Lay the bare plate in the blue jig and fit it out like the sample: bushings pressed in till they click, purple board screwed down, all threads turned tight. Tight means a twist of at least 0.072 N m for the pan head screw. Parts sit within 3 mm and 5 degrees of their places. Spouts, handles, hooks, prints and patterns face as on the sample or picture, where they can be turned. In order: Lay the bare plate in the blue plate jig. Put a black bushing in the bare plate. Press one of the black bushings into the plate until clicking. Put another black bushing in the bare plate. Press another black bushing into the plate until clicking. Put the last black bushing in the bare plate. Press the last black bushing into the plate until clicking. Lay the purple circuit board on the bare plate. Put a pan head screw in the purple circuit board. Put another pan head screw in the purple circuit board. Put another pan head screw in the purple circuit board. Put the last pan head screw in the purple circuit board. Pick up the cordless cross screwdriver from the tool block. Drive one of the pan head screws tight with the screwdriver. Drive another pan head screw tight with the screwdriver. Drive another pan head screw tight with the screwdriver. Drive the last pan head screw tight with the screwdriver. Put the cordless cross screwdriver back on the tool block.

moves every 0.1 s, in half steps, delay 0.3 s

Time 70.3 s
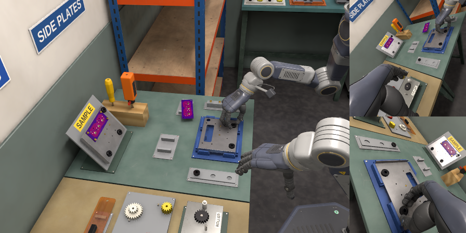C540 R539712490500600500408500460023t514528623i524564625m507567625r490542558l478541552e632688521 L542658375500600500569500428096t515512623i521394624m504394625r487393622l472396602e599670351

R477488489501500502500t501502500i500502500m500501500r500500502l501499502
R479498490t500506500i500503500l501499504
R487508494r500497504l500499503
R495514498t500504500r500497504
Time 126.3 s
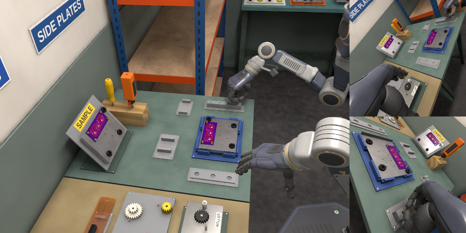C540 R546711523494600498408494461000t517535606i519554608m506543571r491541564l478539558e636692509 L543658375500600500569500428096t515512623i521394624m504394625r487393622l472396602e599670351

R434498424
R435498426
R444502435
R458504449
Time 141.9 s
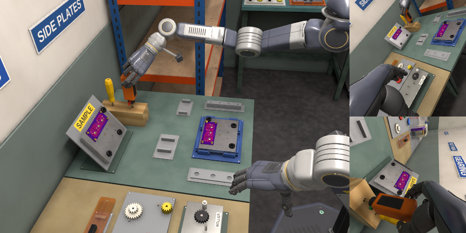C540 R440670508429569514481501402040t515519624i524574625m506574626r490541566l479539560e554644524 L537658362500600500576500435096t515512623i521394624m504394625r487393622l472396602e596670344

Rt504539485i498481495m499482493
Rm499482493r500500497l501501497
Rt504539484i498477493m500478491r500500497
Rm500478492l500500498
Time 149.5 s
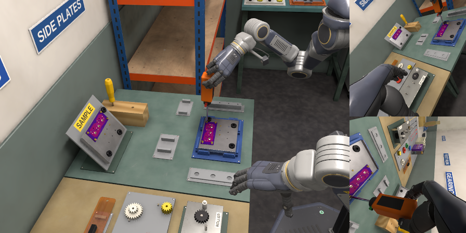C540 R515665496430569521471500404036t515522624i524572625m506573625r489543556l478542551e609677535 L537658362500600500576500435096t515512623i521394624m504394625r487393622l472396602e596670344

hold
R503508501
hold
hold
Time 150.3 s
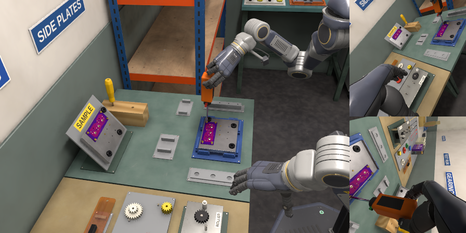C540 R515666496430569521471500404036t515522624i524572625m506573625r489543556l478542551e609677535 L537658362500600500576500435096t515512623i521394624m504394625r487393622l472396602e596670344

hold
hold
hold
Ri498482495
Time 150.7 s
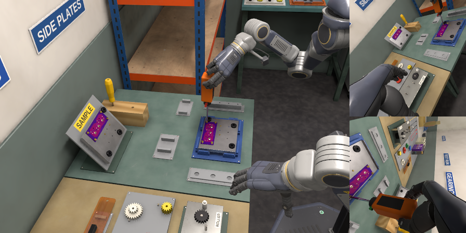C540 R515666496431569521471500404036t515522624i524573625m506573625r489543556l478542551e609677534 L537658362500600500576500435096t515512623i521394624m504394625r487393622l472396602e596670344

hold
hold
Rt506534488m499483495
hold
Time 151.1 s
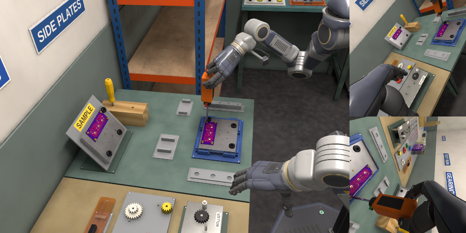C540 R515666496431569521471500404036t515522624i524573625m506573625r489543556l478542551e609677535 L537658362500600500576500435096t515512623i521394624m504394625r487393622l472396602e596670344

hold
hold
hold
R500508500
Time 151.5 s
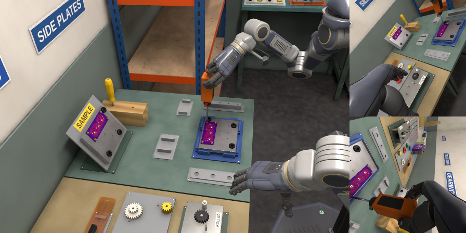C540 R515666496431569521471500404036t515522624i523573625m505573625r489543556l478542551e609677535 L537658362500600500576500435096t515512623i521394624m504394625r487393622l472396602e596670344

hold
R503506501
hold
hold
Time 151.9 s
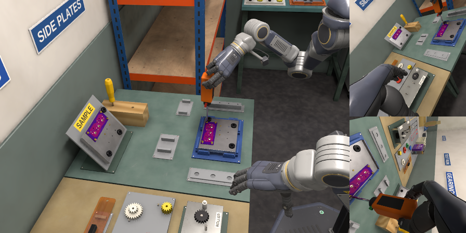C540 R515666496431569521471500404036t515522624i523573625m505573625r489543556l478542551e609677534 L537658362500600500576500435096t515512623i521394624m504394625r487393622l472396602e596670344

R501506502
hold
hold
hold
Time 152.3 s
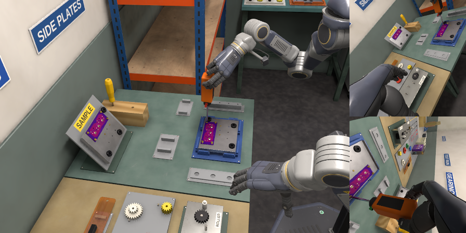C540 R515666496430569521472500404036t515522624i523572625m505573625r489543556l478542551e609677534 L537658362500600500576500435096t515512623i521394624m504394625r487393622l472396602e596670344

Rt507533489i498483496m500484495
R501506504
Rt509533489i498485496m500485495
hold
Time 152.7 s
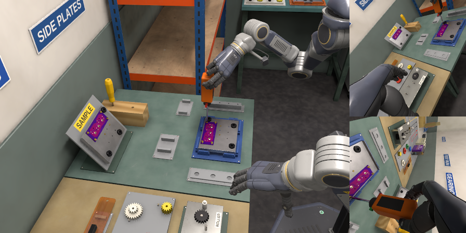C540 R515666495430569520472500404036t513521624i523571625m506573625r489543556l478542551e609677534 L537658362500600500576500435096t515512623i521394624m504394625r487393622l472396602e596670344

Rt511532490i499488497m499487497
hold
Rt512533489
hold
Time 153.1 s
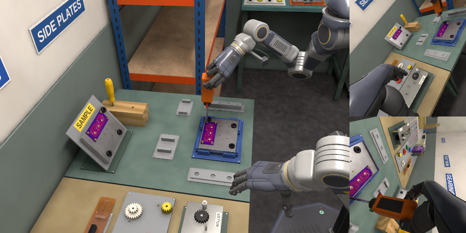C540 R515666495430569519473499404036t511520624i523570624m507572624r489543556l478542551e609677534 L537658362500600500576500435096t515512623i521394624m504394625r487393622l472396602e596670344

hold
R502500506
R502496506t513533489
R501496504502502499500
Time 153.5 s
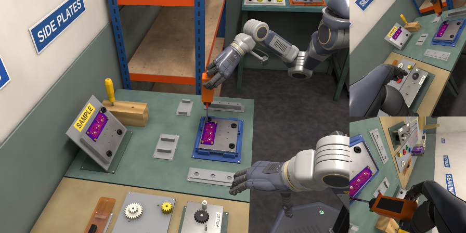C540 R515666495430569519474499404036t512520624i524570624m506572624r489543556l478542551e609677534 L537658362500600500576500435096t515512623i521394624m504394625r487393622l472396602e596670344

R501496504502498499500i498486497
R503498503500490500500
R503498501500482500500t507532489i498483496m499485496
R503500501500478500500
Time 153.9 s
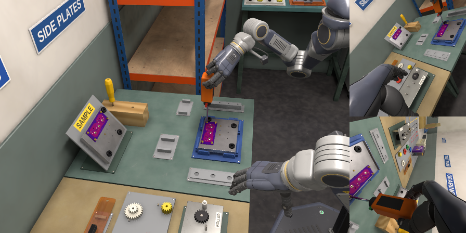C540 R515666496431569519474501403036t517521624i524572625m506573625r489543556l478542551e609676536 L537658362500600500576500435096t515512623i521394624m504394625r487393622l472396602e596670344

R503500501498476501500t505533488i498482495m500485495e499486515
R503498501497478499500
R503498501497484499500
R502492499498492501500
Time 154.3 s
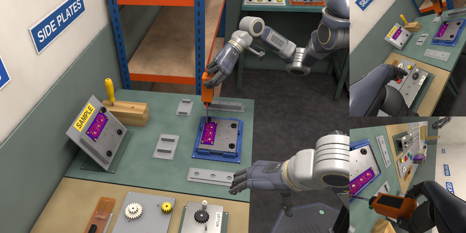C540 R515666496429569510488501401036t518522624i524573625m506572626r489543556l478542551e608675537 L537658362500600500576500435096t515512623i521394624m504394625r487393622l472396602e596670344

R502486499t503533488
hold
R504494499
Rt500533489i498480495m499485495
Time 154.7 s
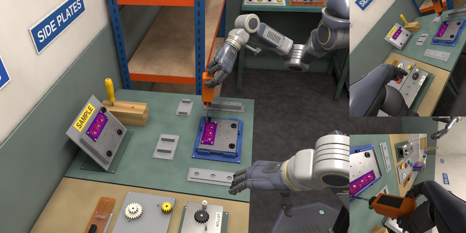C540 R515664496428570502498501400036t520522624i523573625m506572626r489543556l478542551e607672540 L537658362500600500576500435096t515512623i521394624m504394625r487393622l472396602e596670344

hold
Rt499533489
R504490499i499481495
R506482498500502500500t498532489
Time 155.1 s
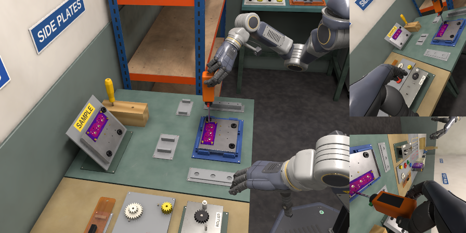C540 R515664496428570502498500400036t520522624i523573625m506572626r489543556l478542551e607672540 L537658362500600500576500435096t515512623i521394624m504394625r487393622l472396602e596670344

R513484495500508500500
R519490495500516500500
R523494494500522500500
R527494492500524500500t499531490i498482496m500486495
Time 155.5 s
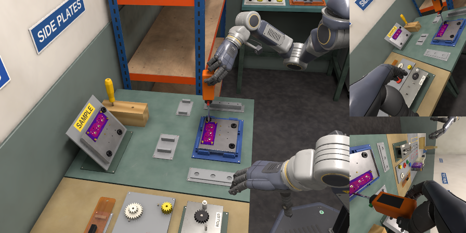C540 R515662496428570503496500400036t519522624i524573625m506572626r489543556l478542551e607671541 L537658362500600500576500435096t515512623i521394624m504394625r487393622l472396602e596670344

R527496492500522500500
R523496492500520500500
R515498495499514498500
R510500498499508498500t499530490i498484496
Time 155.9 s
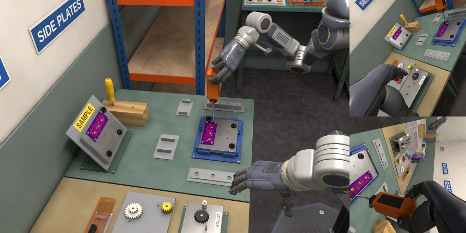C540 R520661495430570514480500402036t518522624i524573625m506572626r489543556l478542551e610673539 L537658362500600500576500435096t515512623i521394624m504394625r487393622l472396602e596670344

R506502500
R504502499i499484496m499486495
R504502499t500529491
R504502499
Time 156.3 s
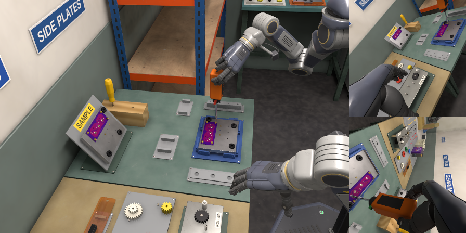C540 R523662494432570521471500404036t516522624i523573626m507573626r489543556l478542551e611675537 L537658362500600500576500435096t515512623i521394624m504394625r487393622l472396602e596670344

hold
hold
hold
R499500498
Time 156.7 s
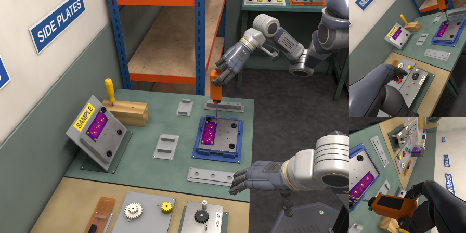C540 R523663494432571521471500404036t515522624i524573626m506573626r489543556l478542551e612676536 L537658362500600500576500435096t515512623i521394624m504394625r487393622l472396602e596670344

R496500495
hold
R501498497
hold
hold
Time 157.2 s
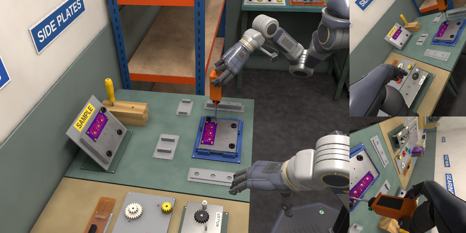C540 R522663494432571520471500404036t515522624i524573626m506573626r489543556l478542551e611676536 L537658362500600500576500435096t515512623i521394624m504394625r487393622l472396602e596670344

R504500501
R504502501
R504504499
R504504499
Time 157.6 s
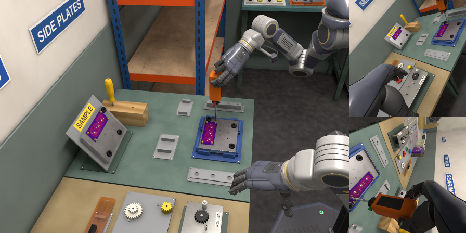C540 R522663493432571521471500404036t515522624i524573626m506573626r489543556l478542551e611676536 L537658362500600500576500435096t515512623i521394624m504394625r487393622l472396602e596670344

hold
R502498499
hold
hold
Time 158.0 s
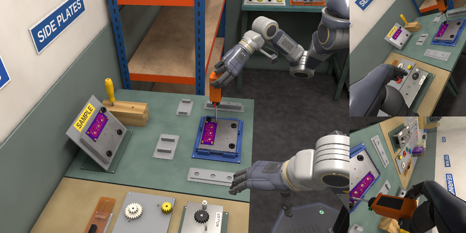C540 R522664493432570521471500404036t515522624i524573626m506573626r489543556l478542551e612677535 L537658362500600500576500435096t515512623i521394624m504394625r487393622l472396602e596670344

R504500499
R504504499t502530491
R503508501e508500497
R503510501502500499500e508500499
Re504502499
Rt505531490i498485496m500485495
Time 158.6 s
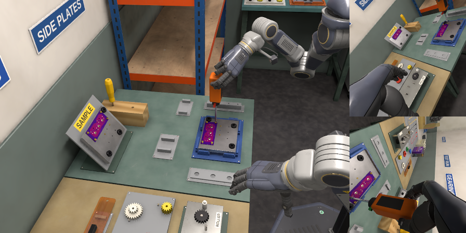C540 R522665493432570520471500404036t514522624i524572625m506573626r489543556l478542551e613677534 L537658362500600500576500435096t515512623i521394624m504394625r487393622l472396602e596670344

hold
Rt506533489i498484496
R501508504t506534489m500484495
Rt506534488i499483495
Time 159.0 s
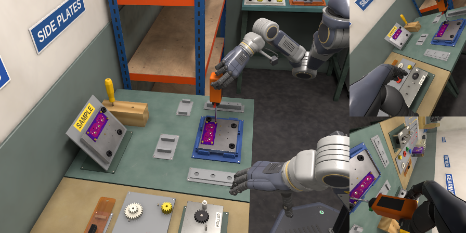C540 R522665493431570521471500404036t513521624i524572625m506573625r489543556l478542551e614677534 L538658362500600500576500435096t515512623i521394624m504394625r487393622l472396602e596670344

hold
hold
hold
hold
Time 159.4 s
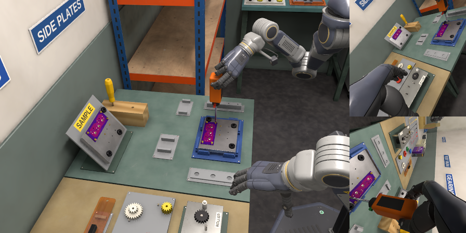C540 R522665493431570521471500404036t514521624i523572625m506572625r489543556l478542551e614677534 L537658362500600500576500435096t515512623i521394624m504394625r487393622l472396602e596670344

hold
hold
hold
hold
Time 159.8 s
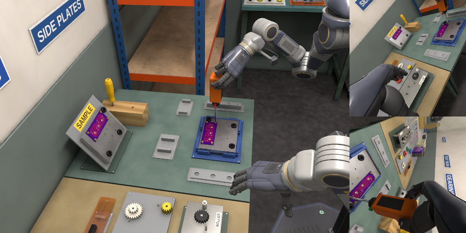C540 R522665493431570521471500404036t514521624i524572625m507573625r489543556l478542551e614677534 L537658362500600500576500435096t515512623i521394624m504394625r487393622l472396602e596670344

R501508502
hold
hold
hold
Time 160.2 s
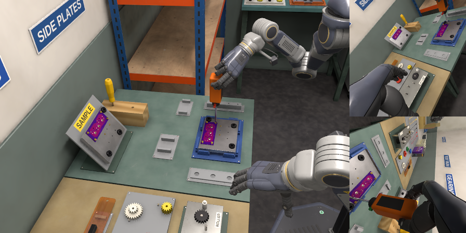C540 R522665493431570521471500404036t514521624i524572625m507573625r489543556l478542551e614677534 L537658362500600500576500435096t515512623i521394624m504394625r487393622l472396602e596670344

Rt507534488i498483496
hold
hold
hold
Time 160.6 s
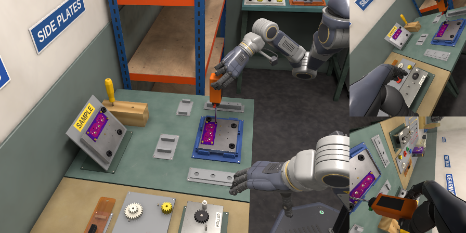C540 R522665493431570521471500404036t514521624i524572625m507573625r489543556l478542551e614677534 L537658362500600500576500435096t515512623i521394624m504394625r487393622l472396602e596670344

hold
hold
hold
hold
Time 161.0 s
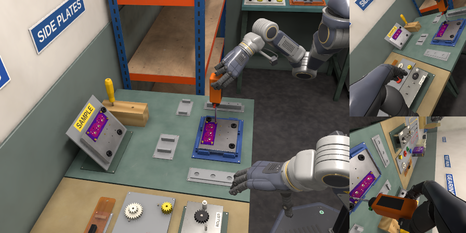C540 R522665493431570521471500404036t515522624i523572625m507573626r489543556l478542551e614677534 L537658362500600500576500435096t515512623i521394624m504394625r487393622l472396602e596670344

R503508501
hold
hold
hold
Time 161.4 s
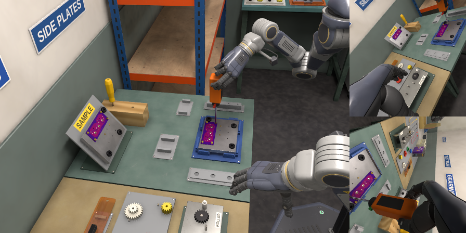C540 R522666493432570521471501404036t515522624i523572625m507573626r489543556l478542551e614677534 L537658362500600500576500435096t515512623i521394624m504394625r487393622l472396602e596670344

hold
hold
hold
hold
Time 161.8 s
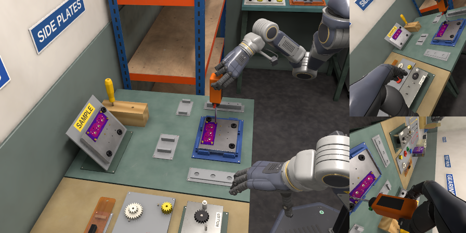C540 R522666493431570521471501404036t515522624i523572625m507573626r489543556l478542551e614678534 L537658362500600500576500435096t515512623i521394624m504394625r487393622l472396602e596670344

hold
hold
hold
hold
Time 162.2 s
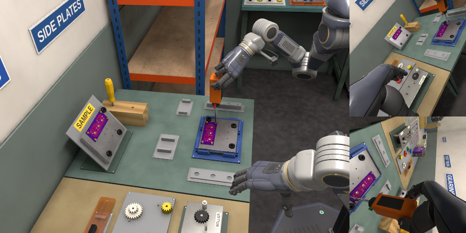C540 R522666493432570521471501404036t515522624i523572625m507573626r489543556l478542551e614678534 L537658362500600500576500435096t515512623i521394624m504394625r487393622l472396602e596670344

hold
hold
hold
hold
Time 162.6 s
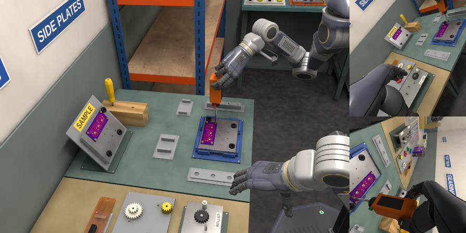C540 R522666493432570521471501404036t515522624i523572625m507573626r489543556l478542551e614678534 L537658362500600500576500435096t515512623i521394624m504394625r487393622l472396602e596670344

R501506502
hold
hold
hold
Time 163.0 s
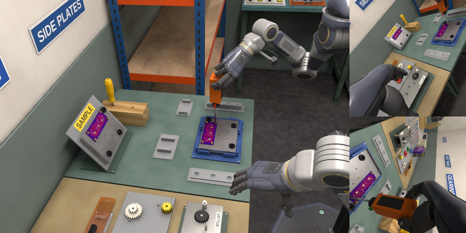C540 R522666493432570521471501404036t515522624i523572625m507573626r489543556l478542551e614678534 L537658362500600500576500435096t515512623i521394624m504394625r487393622l472396602e596670344

hold
R503506501
Rt507533489
hold
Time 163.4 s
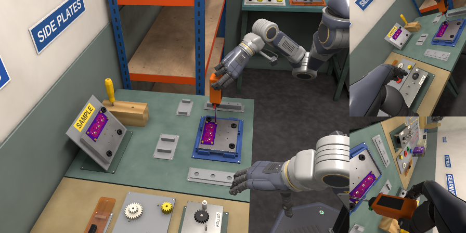C540 R522666493432570521471501404036t515522624i523572625m507573626r489543556l478542551e614678534 L537658362500600500576500435096t515512623i521394624m504394625r487393622l472396602e596670344

hold
R501506502
Rt508532489i498485496m499485495
Rt509532490i498487497
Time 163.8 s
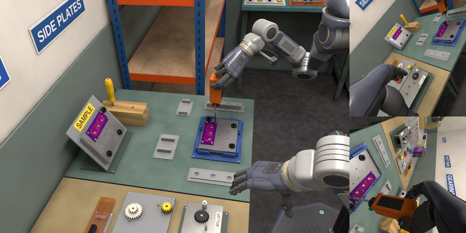C540 R522666493431570521472501404036t515521624i524572625m507573626r489543556l478542551e614678534 L537658362500600500576500435096t515512623i521394624m504394625r487393622l472396602e596670344

Rt511532490i498489498m498487497
R503504501i499490498m499488497
Rm499489497
Rt513532490i499491498
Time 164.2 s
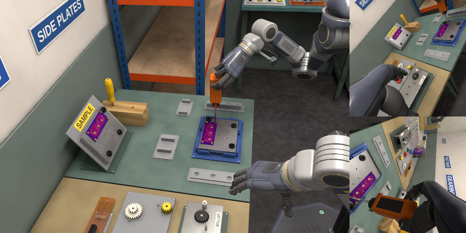C540 R522666493431570519473500404036t511519625i523569624m507571624r489543556l478542551e614678534 L537658362500600500576500435096t515512623i521394624m504394625r487393622l472396602e596670344

hold
hold
hold
R501500504
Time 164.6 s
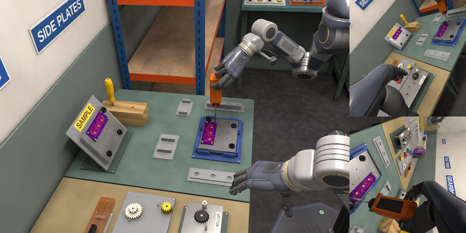C540 R522666493431570519473500404037t512519625i524569625m506571624r489543556l478542551e614678534 L537658362500600500576500435096t515512623i521394624m504394625r487393622l472396602e596670344

R501496504t513533490i498490498
R501496504500502500500
R503496503500498500500t513534489
R503496503500492500500t512532489
R503496503500488500500
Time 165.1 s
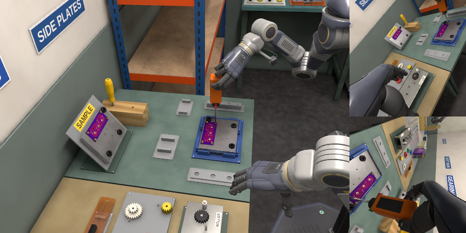C540 R522666493432570519473501404037t513519625i523570625m507572624r489543556l478542551e614677534 L537658362500600500576500435096t515512623i521394624m504394625r487393622l472396602e596670344

R503498503500484500500
R503498501501480502500t510532489i498486496m498487496
R503496501498482501500
R504496499498488501500t507532489i499483496m499485496
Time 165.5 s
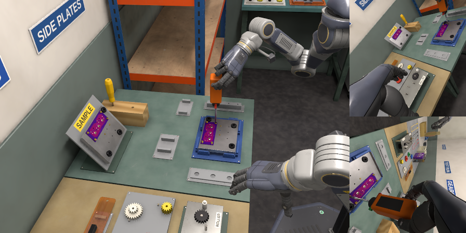C540 R522666494430571513483501402037t516521624i523572625m507572625r489543556l478542551e613675536 L537658362500600500576500435096t515512623i521394624m504394625r487393622l472396602e596670344

R504490499498494501500t506533488i499482495m500484495
R503486497t506535487i498481495m500483494
Rt504534488
Rt504533488m499484494
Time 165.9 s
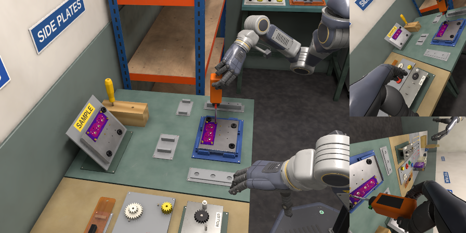C540 R522666494429570505494502400036t519522624i523573625m505573626r489543556l478542551e613674538 L537658362500600500576500435096t515512623i521394624m504394625r487393622l472396602e596670344

R504494499
hold
Rt504532488i499482495
hold
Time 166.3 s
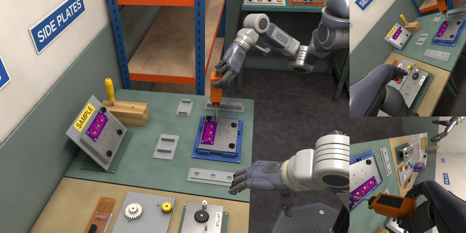C540 R522664494429570504495502400036t519522624i523573626m506573626r489543556l478542551e612673539 L537658362500600500576500435096t515512623i521394624m504394625r487393622l472396602e596670344

R504500499t503532489
R504504499
R504506499
R502506499500498500500t499533489m499485495
R503504501500496500500
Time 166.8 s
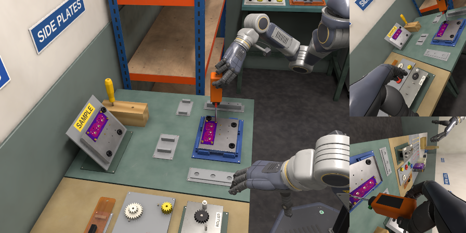C540 R522664494429570504495501400036t521522624i524573625m506572625r489543556l478542551e612674538 L537658362500600500576500435096t515512623i521394624m504394625r487393622l472396602e596670344

R503500501500494500500
R503496501500492500500
R502494499500490500500t499533488
R503490501e495488515
